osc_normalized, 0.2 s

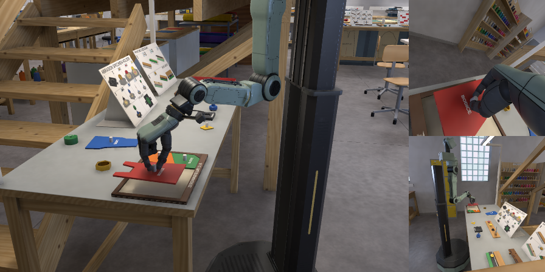R 472 217 81, 8 -1 -100, 96 28 7, 2, tips 20 40 148, 22 68 150, 8 54 76, -13 51 68. Base. Camera 473 1267 585, -14 -92 -36, -99 15 0

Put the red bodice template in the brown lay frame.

[-0.049, 0.035, -0.114, 0.000, 0.000, 0.000, 1.00, 0.000, 0.000, 0.000, 0.000, 0.000, 0.000, 0.000, 0.000, 0.000, 0.000, 0.000, 0.000, 0.000, 0.000, 0.000]
